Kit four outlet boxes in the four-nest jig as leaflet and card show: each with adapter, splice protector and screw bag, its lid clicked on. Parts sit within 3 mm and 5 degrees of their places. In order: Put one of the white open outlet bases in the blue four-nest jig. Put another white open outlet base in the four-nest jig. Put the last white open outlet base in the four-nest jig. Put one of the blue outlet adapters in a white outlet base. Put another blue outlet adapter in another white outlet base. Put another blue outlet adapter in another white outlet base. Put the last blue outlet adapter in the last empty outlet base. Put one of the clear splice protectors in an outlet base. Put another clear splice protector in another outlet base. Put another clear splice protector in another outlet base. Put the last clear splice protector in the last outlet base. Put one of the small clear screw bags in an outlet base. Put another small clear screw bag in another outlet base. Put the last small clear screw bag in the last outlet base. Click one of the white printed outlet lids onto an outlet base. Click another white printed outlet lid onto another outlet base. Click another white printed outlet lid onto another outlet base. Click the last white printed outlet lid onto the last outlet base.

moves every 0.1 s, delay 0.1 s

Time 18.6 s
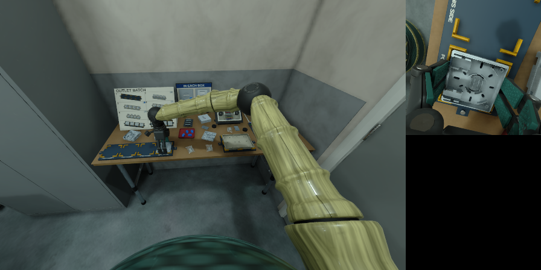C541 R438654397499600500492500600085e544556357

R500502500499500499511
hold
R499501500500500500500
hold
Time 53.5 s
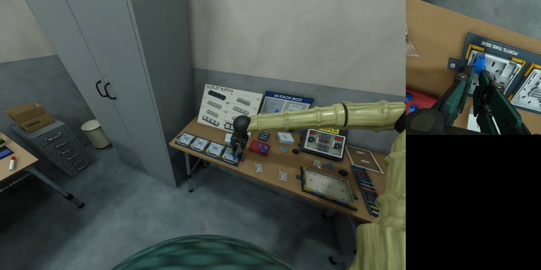C541 R549649380509598518411499545012e644550319

R500497500
hold
hold
hold
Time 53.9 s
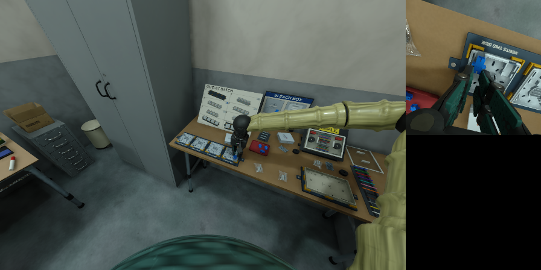C541 R549648380509598518411500545012e644550318

R500500500500499500500
R500502501
R500504501
R500505500
R500505500
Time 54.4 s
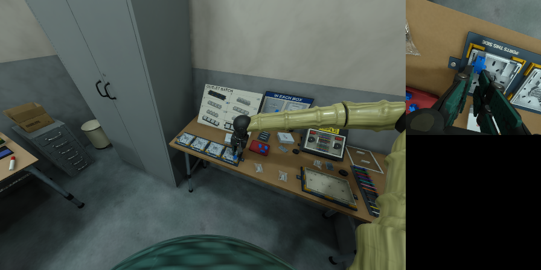C541 R549649380509598518410500544012e644550319

hold
hold
R500500500
R500497500501499499500
R500497500
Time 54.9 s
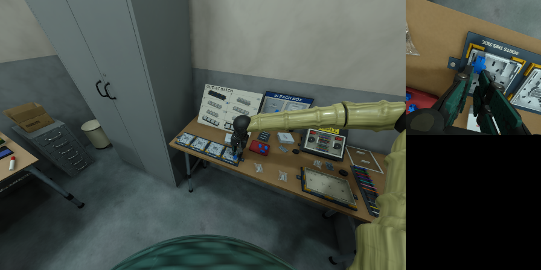C541 R549649380509598518410500544012e644550318

R500497499500500500500
hold
hold
R499501500500501498500
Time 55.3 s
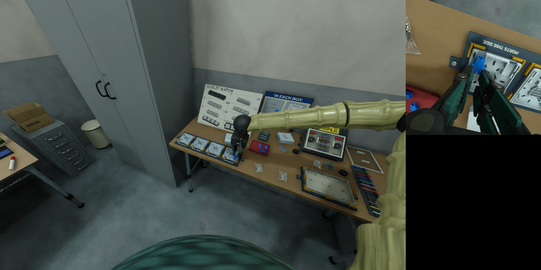C541 R549648380509598519410500544012e644549318

R498502500500503497500
R498504500
R499506500
hold
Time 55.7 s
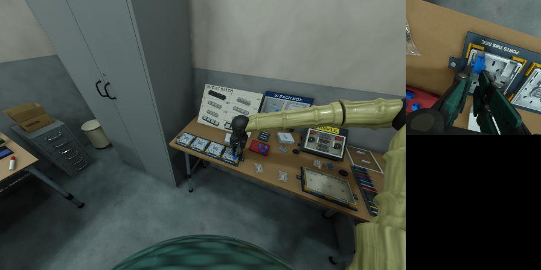C541 R549649380512598518411502546012e643549320

R500505500
hold
hold
R500501500
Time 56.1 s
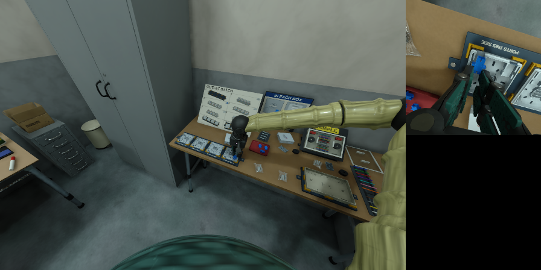C541 R549649380512598518411502546012e642549320

R500498500
R500497500
hold
hold
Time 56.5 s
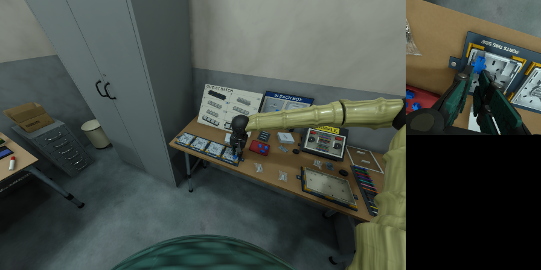C541 R549648380512598518411502546012e642548320

hold
R500500498500500501500
R501501497501500502500
hold
R500500499
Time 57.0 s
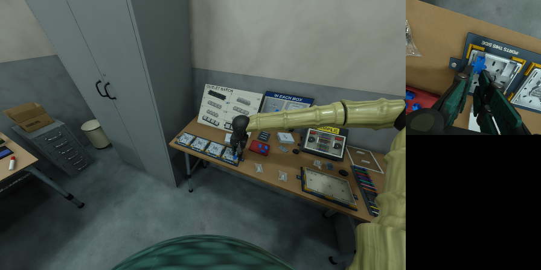C541 R549648379510598519411500546012e644549318

hold
hold
R499501499
R500503500
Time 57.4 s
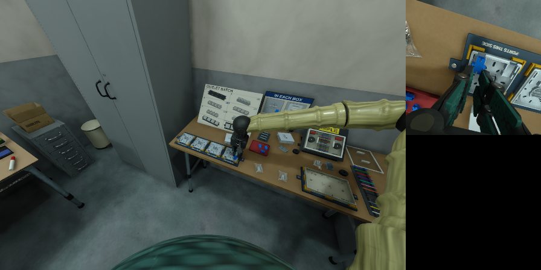C541 R549648379510598519411500546012e644549319

R500504500
R500505500
hold
hold
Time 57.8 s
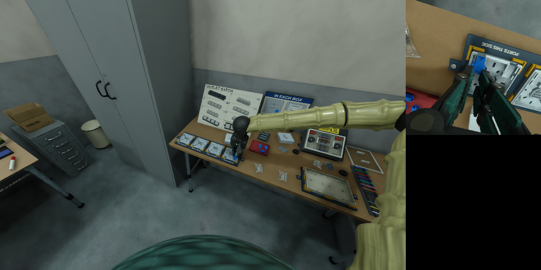C541 R549649379510598519411500546012e644549319

hold
R500501499
R501498499
R501497500
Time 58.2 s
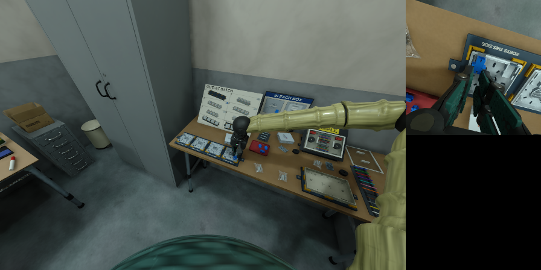C541 R549649379510598519411500546012e644549318

R500498500
hold
hold
R499501500e500504501
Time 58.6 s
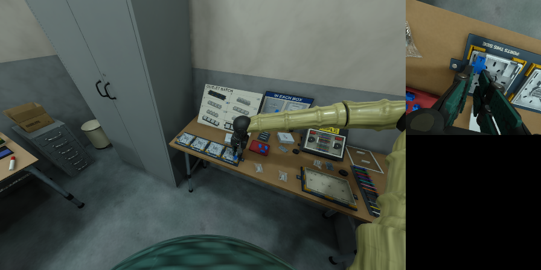C541 R549648379510598519411500546012e644549318

R499503500
R500504500
R500504500
hold
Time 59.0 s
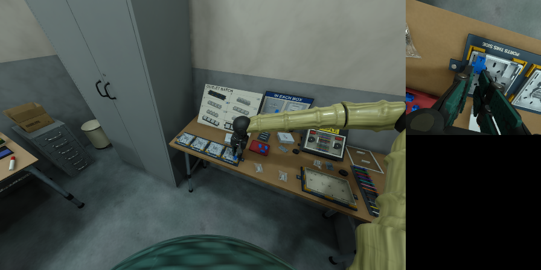C541 R549649379510598519411500546012e644550319

hold
hold
hold
hold
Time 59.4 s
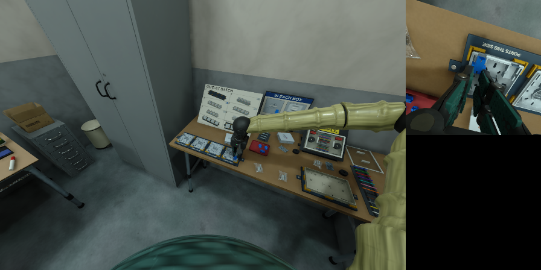C541 R549650379510598519411500546012e644550319

R500500500
hold
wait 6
R500500500500500500510
R500500500500500500504
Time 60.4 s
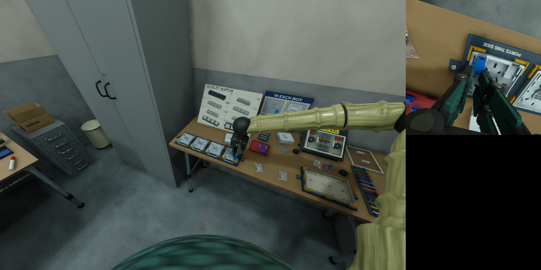C541 R550650379510598519411500546012e644550319

hold
hold
hold
hold
R502491501
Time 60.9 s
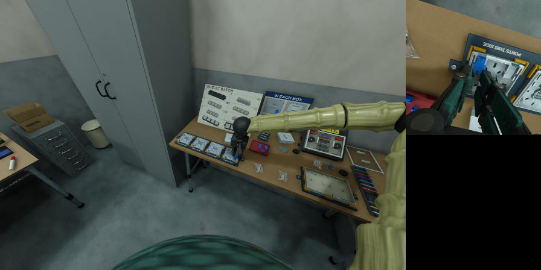C541 R550650379510598519411500546016e644550319

R506482504
R518479512500498500500
R531483520500496500504
R540491525500495500500
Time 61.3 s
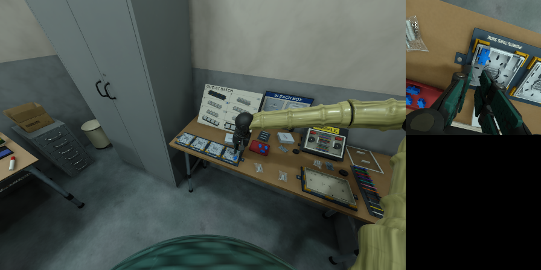C541 R555643383510598519410500544016e649548313

R542495527500495500500e519509481
R541498527500495500500
R542500527500495500500
R542501526500495500500
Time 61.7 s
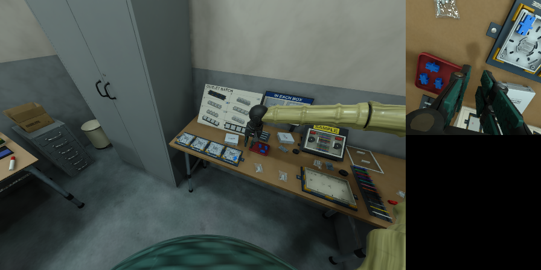C541 R573642394507598519407500537020e656552306

R540503525500495500500
R536507523501496499500
R531511520501496499500
R521516513
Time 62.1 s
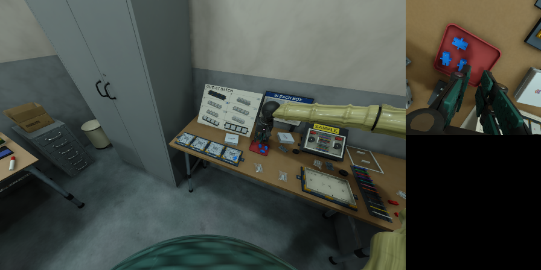C541 R590644404506598520405500531020e658555303

R511517507500499500500
R504511503
hold
hold
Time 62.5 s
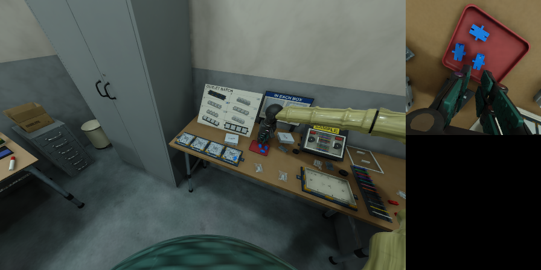C541 R595650407506598519404500529020e658556303

hold
hold
R500505500
R500509500e501507501
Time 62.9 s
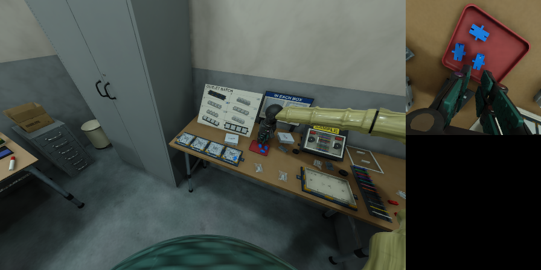C541 R595650407506598520404500529020e658557304

R500510500
R500507500
R499503500
hold
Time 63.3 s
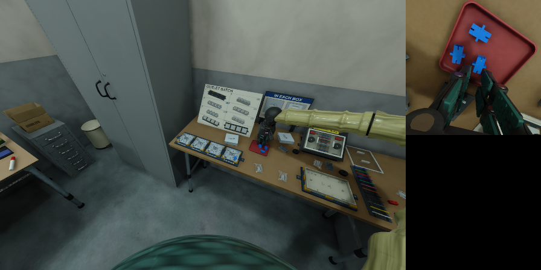C541 R595654407506598520404500529020e658559304

hold
R500500500500499500488
hold
hold
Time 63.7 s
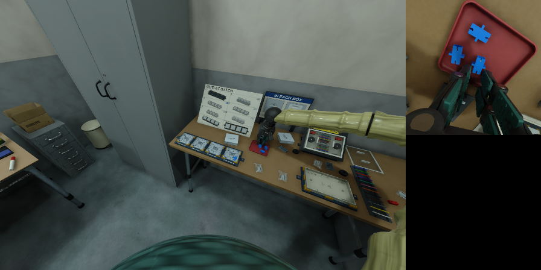C541 R595654408506598520404500528015e659559304

hold
hold
hold
R498487499
R493476498500501500500
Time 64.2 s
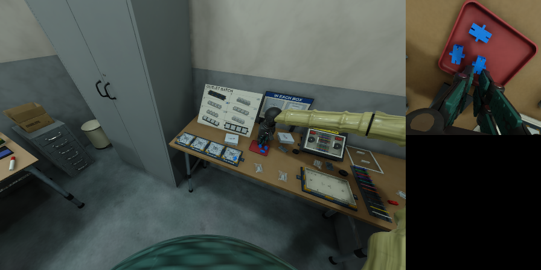C541 R595652407506598520404500528012e659558304

R478471495500502500500
R463475491500502499500
R452482489500503499500
R447490488500503500500
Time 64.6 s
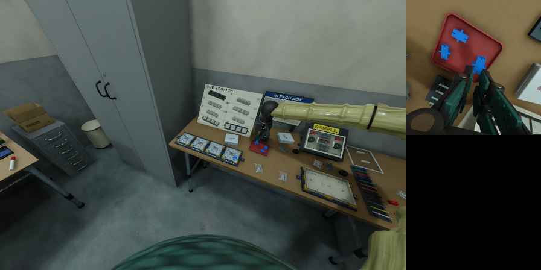C541 R581642404507598520405500532012e655552307

R445497488499503500500e477493525
R445499488499504500500
R445500487500504501500
R445500487500503501500
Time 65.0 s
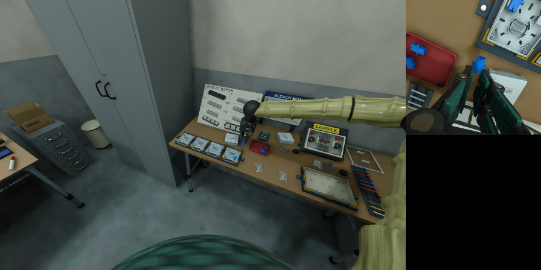C541 R558641399508598519407500537012e644548318

R445501487500503500500
R447502488500503500500e468495526
R450504489500503501500e470499524
R456507489499503501500
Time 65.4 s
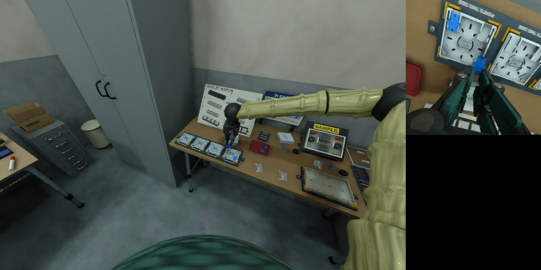C541 R535642394509598519409500541012e630545329

R467512492
R479515495500501500500
R491510498
R498503499
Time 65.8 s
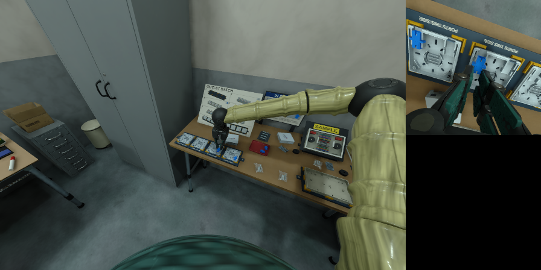C541 R525647392509598518410501543012e622546335

hold
hold
R500503500500502500500
R500507500500503500500
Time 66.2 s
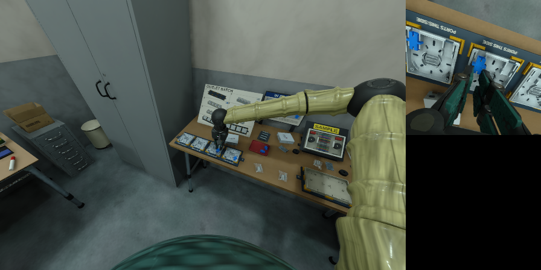C541 R525647392509598518410500544012e622546335

R500508500
R500507500
R500504500
hold
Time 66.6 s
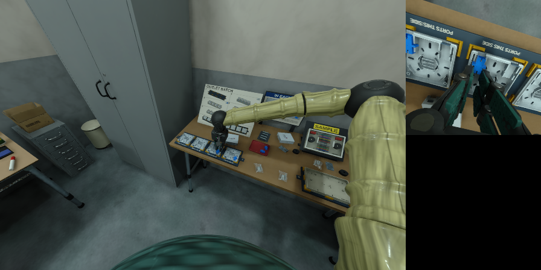C541 R525650392509598518411500545012e621548336

hold
R500500500500500500510
R500500500500500500504
hold
hold
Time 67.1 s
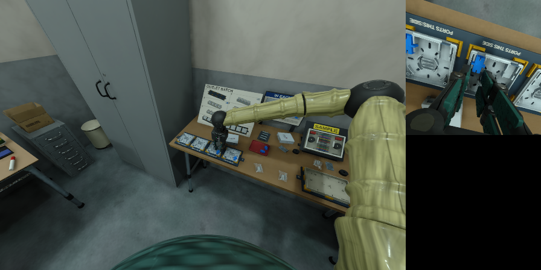C541 R525650392509598518411500545017e621548336

hold
hold
R502490499500502500500
R506480499500504500500
R515478499500510500500
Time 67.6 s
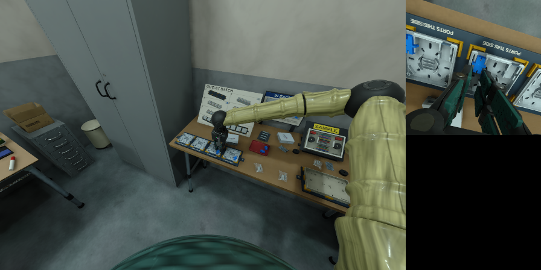C541 R526647392510598518412500547017e623545334

R524484498500515500504e516495487
R529491499500518500500e518499487
R530495499500519500500e518500487
R529496499500518499500
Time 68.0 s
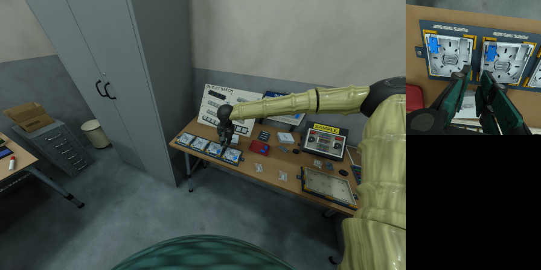C541 R536642391513598516425499566020e630544329

R529497498500518499500
R529498498500519499500
R529500498499519500500
R530500498499519500500
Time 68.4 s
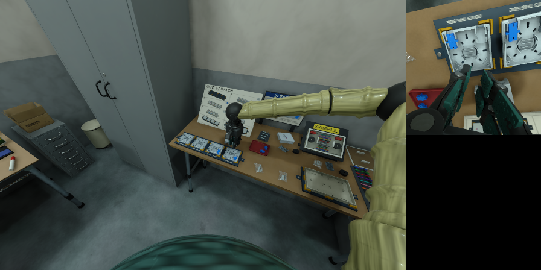C541 R549641390517598512445500584020e636544324

R530500498500518499500
R529499498500518499500
R528499498500519500500e515505487
R529500498500519500500e515506487
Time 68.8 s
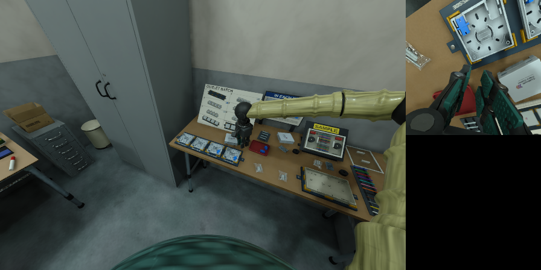C541 R562640390519598506471500596020e643545318

R529501498500518499500e515506487
R529500498500518499500e513503487
R528500498500518500500e513504487
R529500498500519500500
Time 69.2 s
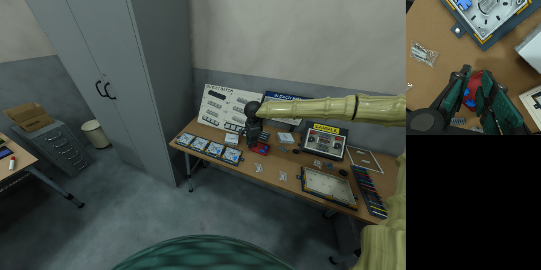C541 R575641389520598501498500600020e649547312

R529501498500519499500
R529502498500518499500
R529504498500518500500
R528507498500518500500
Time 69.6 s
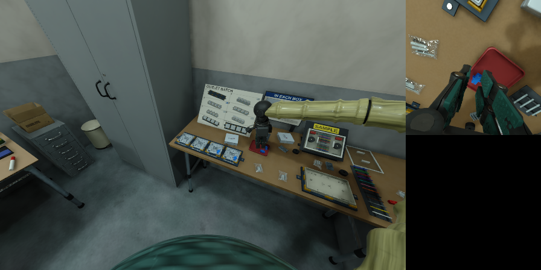C541 R587642388520598495525500597020e655549306

R527511499499518500500
R519516499499513499500
R512518499500508499500
R505512499
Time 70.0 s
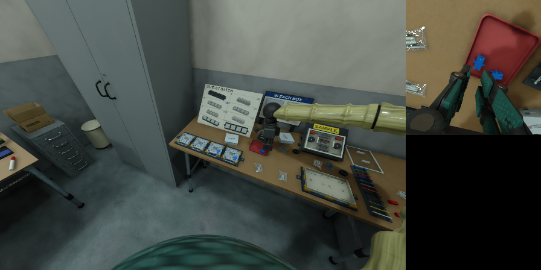C541 R597647387518598490546501589020e657552304

hold
hold
hold
hold
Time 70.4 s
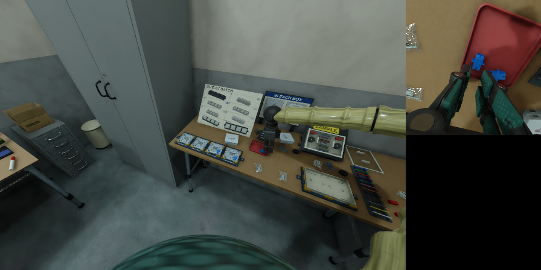C541 R598650387518598490547500588020e657552304

hold
R499504500500501500500
R499507499
R500508499
R500506499
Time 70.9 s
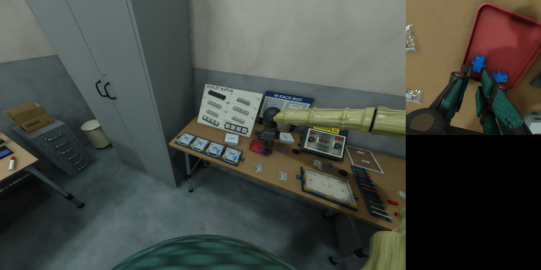C541 R598652387518598490548500588020e657553304

hold
R499500500
hold
R499500500500500500488
hold
